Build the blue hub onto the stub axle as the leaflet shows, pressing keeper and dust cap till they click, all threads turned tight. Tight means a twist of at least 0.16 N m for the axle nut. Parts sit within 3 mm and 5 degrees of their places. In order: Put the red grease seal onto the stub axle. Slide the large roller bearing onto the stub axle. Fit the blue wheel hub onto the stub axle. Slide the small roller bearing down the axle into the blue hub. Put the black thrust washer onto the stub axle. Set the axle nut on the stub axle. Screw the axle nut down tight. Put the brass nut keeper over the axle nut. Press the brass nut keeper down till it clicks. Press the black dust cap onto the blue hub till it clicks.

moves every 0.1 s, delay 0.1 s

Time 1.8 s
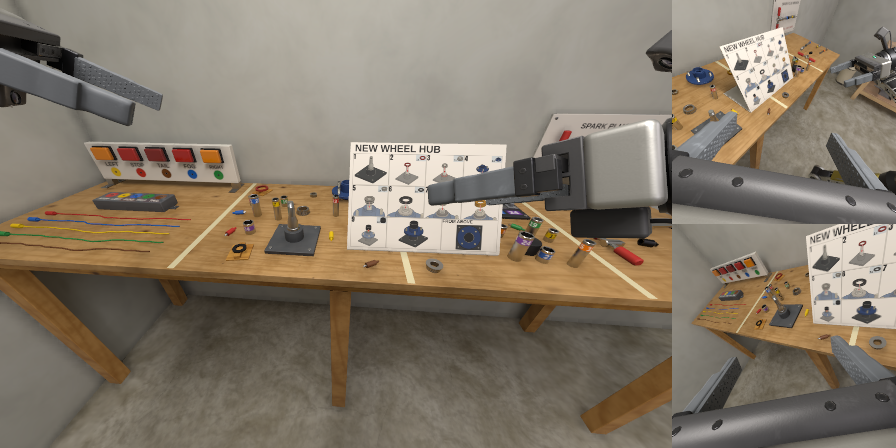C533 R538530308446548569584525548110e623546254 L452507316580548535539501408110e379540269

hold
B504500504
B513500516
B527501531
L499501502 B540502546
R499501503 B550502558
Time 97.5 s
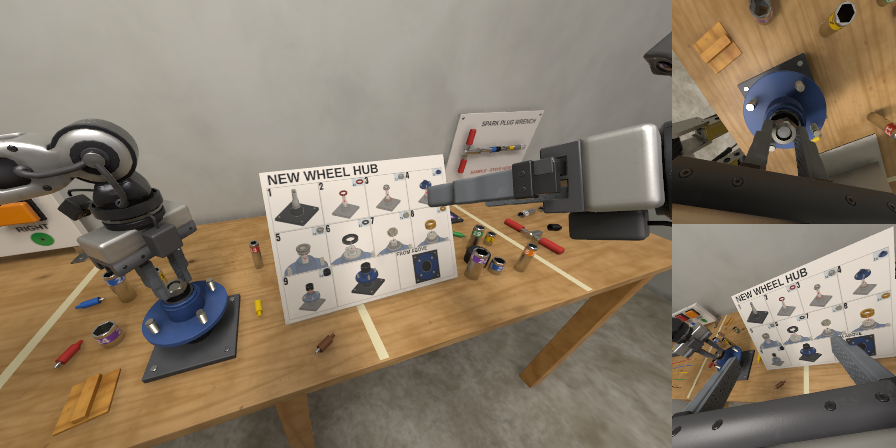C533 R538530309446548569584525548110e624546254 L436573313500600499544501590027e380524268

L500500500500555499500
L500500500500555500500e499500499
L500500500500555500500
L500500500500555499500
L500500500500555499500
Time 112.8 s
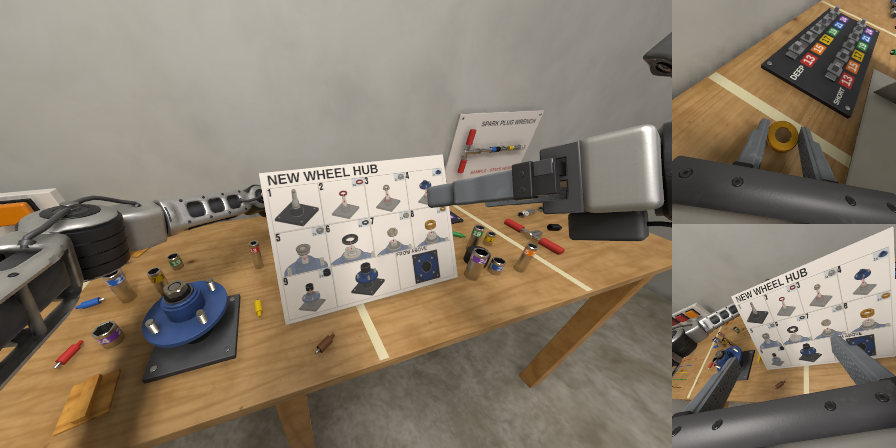C533 R538530309446548569584525548110e624546254 L484593396561561551564500423036e420545307

L465476467500503500500
L464477466499504500500
L463477466499504500500
L463477466500504500500
L464478466500504500500
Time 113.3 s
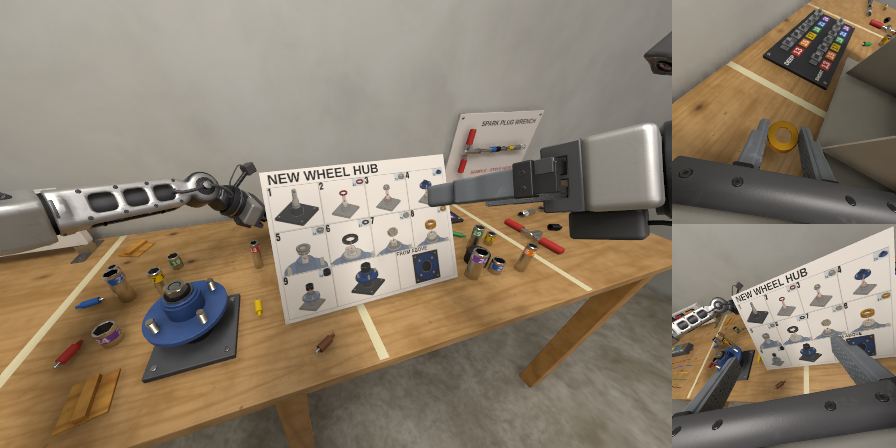C533 R538530309446548569584525548110e624546254 L465580378563561547559500420036e397535293

L464478466500504500500
L463477465500504500500
L464478463500504500500
L466479461500504500500
L470483459499504500500
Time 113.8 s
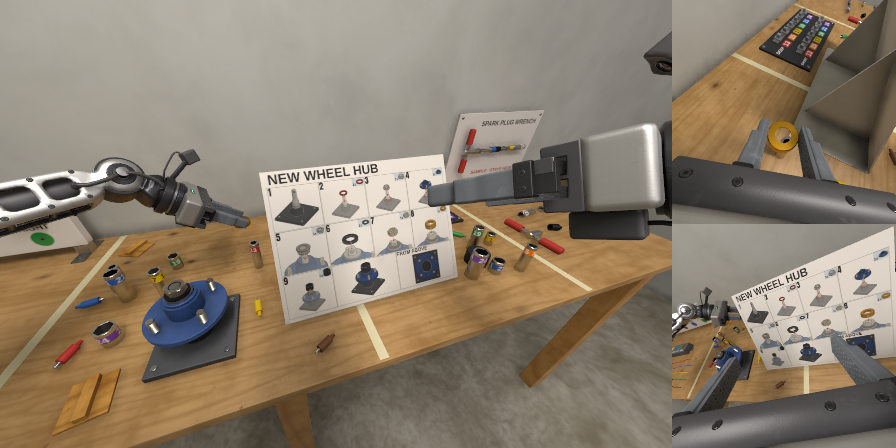C533 R538530309446548569584525548110e624546254 L446569360566561543554501416036e381534272

L473485456499504500500
L478490454500504500500
L483494453500504500500
L490498453500504500500
L496502454500503500500e498511458
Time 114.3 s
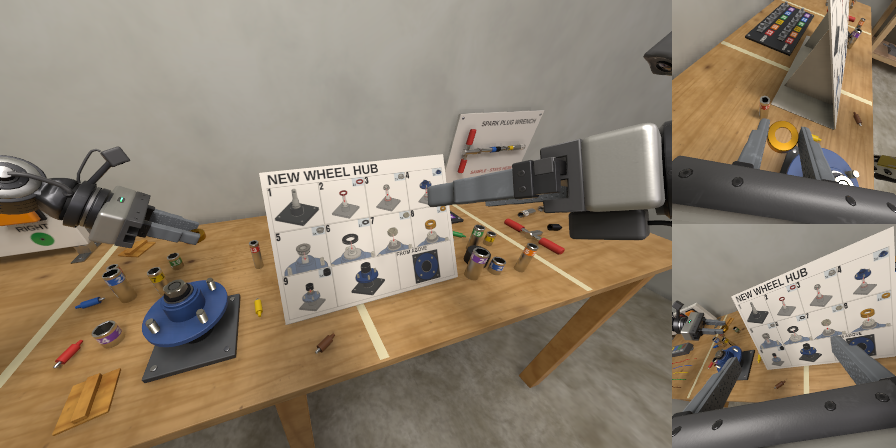C533 R538530309446548569584525548110e624546254 L435563336569561539549501413036e373537249

L500505457499503500500e500513463
L504507461e502511467
L505508468500502500500e503506472
L505507475500502500500
L503504486
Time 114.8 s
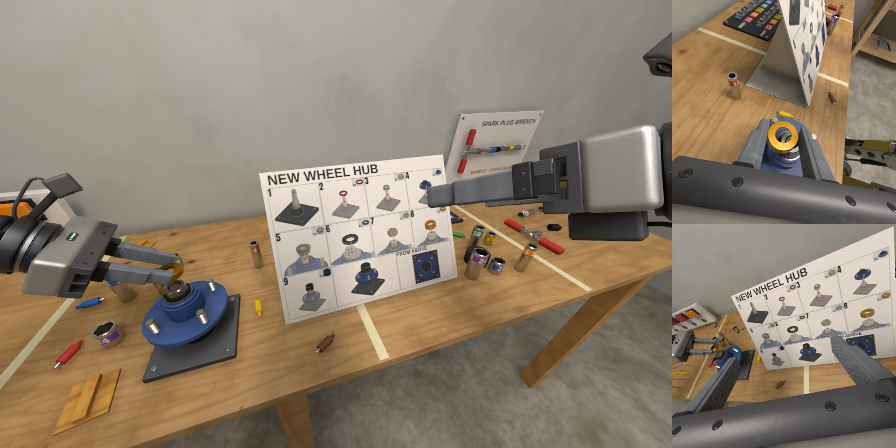C533 R538530309446548569584525548110e624546254 L435566316570561536546501411036e373542229

hold
hold
hold
L503503501
L505505501
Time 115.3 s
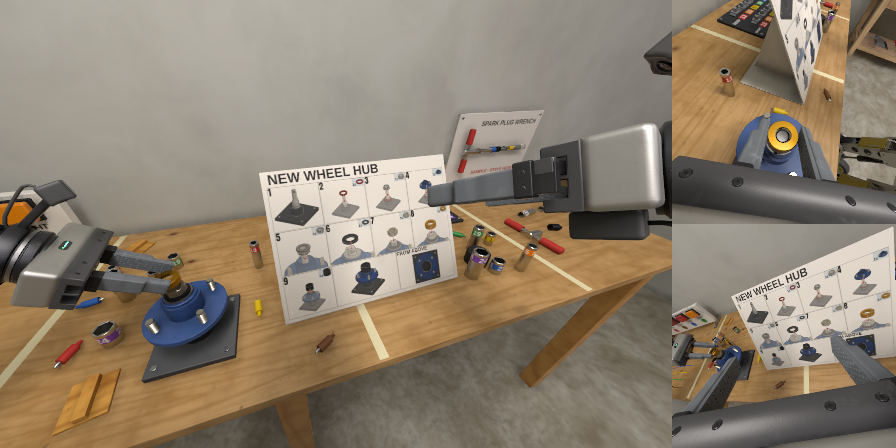C533 R538530309446548569584525548110e624546254 L436567313571561535545500411036e374543226

L504506501
L501505501
L500504501
L500504500
hold
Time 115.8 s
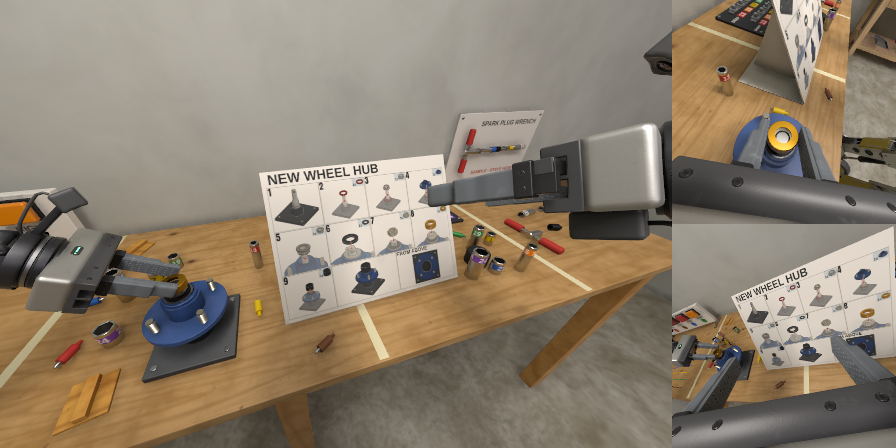C533 R538530309446548569584525548110e624546254 L438570314571561535545500411036e374542227

hold
hold
L500503500
L501507501
L501509501
L502511501
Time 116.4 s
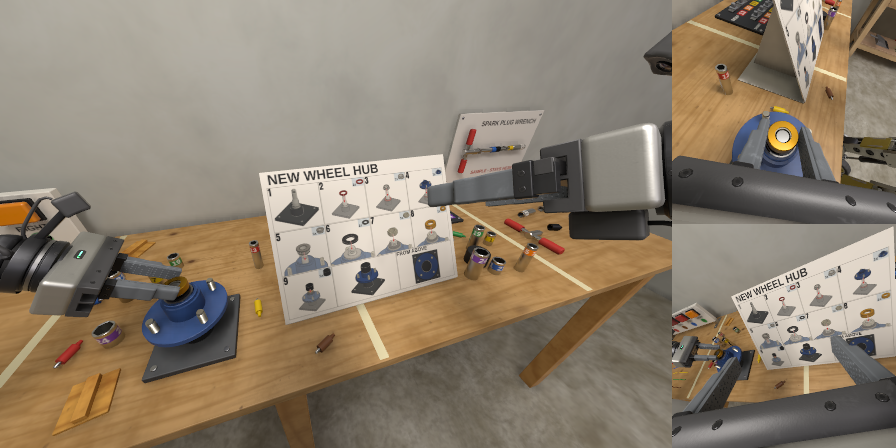C533 R538530309446548569584525548110e624546254 L438571314571561536545500411036e374542227

L502515501
L502517501498500501500
L502516501
hold
hold
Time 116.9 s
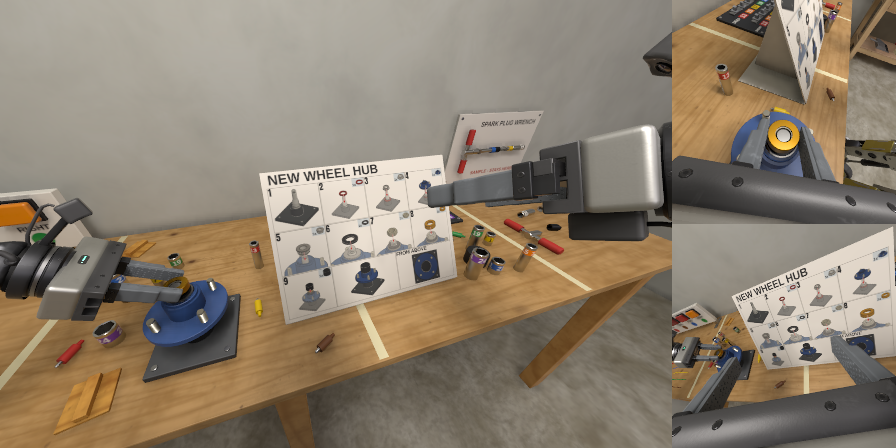C532 R538530309446548569584525548110e624546254 L438573314571559537546501411036e373542227

L501509501
L501505500
L500502500
L500499500
L500498500
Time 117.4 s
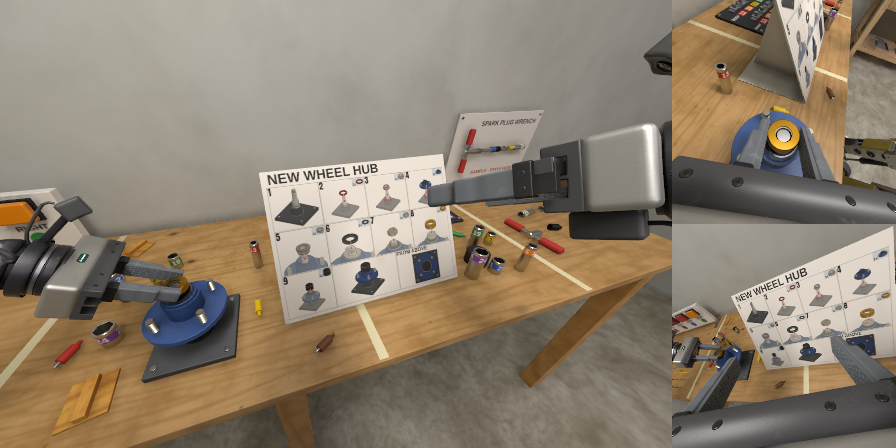C533 R538530309446548569584525548110e624546254 L438572314571561536545500411036e374542226

hold
hold
hold
L500496500
L500492500
L497492499
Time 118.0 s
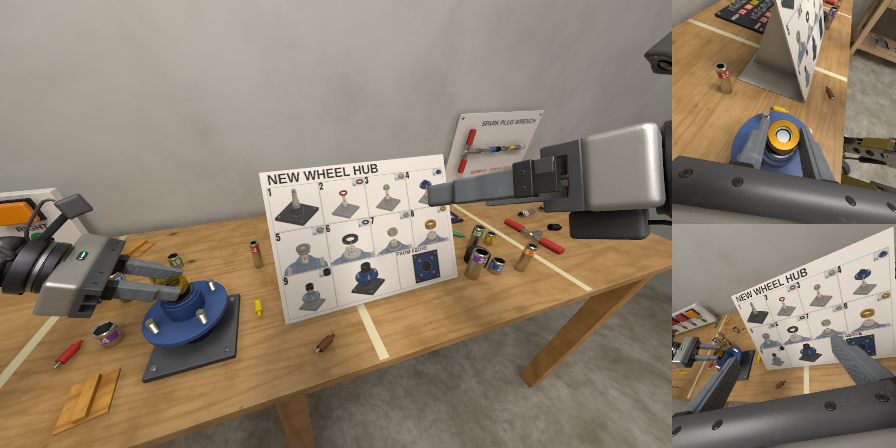C533 R538530309446548569584525548110e624546254 L438571314571561535545500411036e373542227

L494495499
L495498499
L498499500
hold
hold
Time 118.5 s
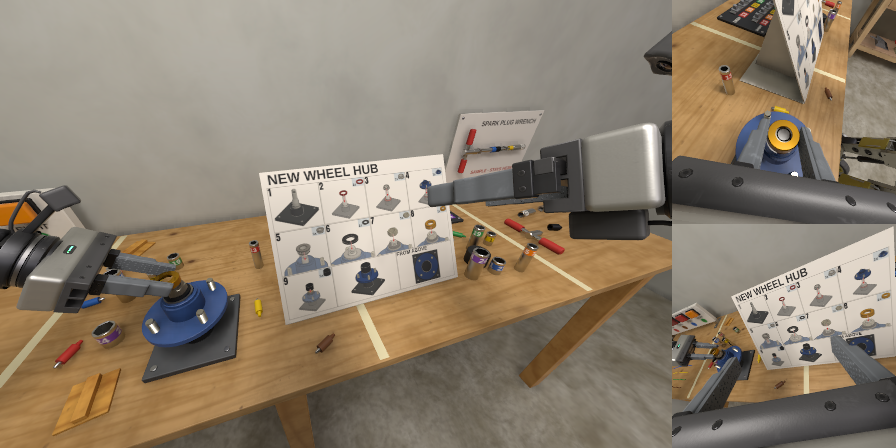C533 R538530309446548569584525548110e624546254 L436569313571561536545500411036e374542226

L504503501
L507505501
L506506500
L502505500
L500505500
